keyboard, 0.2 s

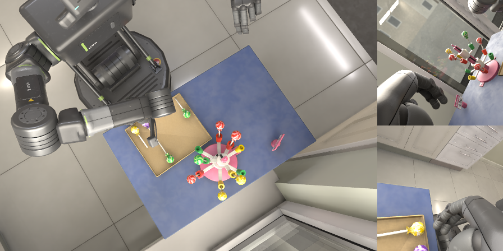R -173 1024 185, 7 100 0, -100 7 5, 33, tips 15 23 124, 24 71 125, 6 71 125, -10 40 66, -22 39 59. L 146 838 429, 25 87 -42, 8 41 91, 33, tips 15 -23 124, 24 -71 126, 6 -71 125, -10 -40 66, -21 -39 60. Camera 1899, -1 99 16, 100 1 0

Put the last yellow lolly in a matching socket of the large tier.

R> a2 s1 q6 j1
